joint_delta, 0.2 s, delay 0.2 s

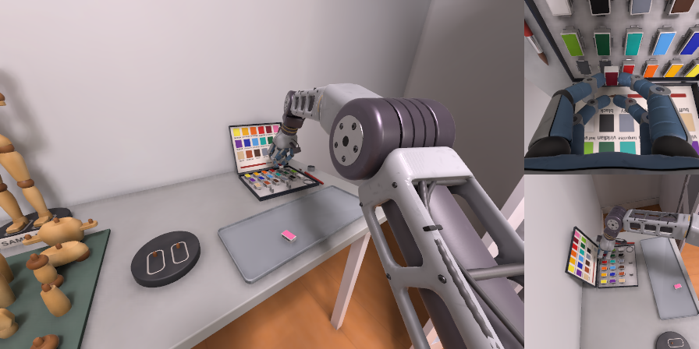R joints -25 45 46 9 66 -113, 992 376 56, 30 30 -91, -72 70 0, 15, tips 18 -15 146, 18 16 146, -18 9 144, -18 -10 144. Torso joints 26. Base. Head 18 24. Camera 300 219 303, 87 29 -40, 31 -95 0

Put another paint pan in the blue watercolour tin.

R503526452496517508485t500504499i500494498m500501500r500499500 B500500500
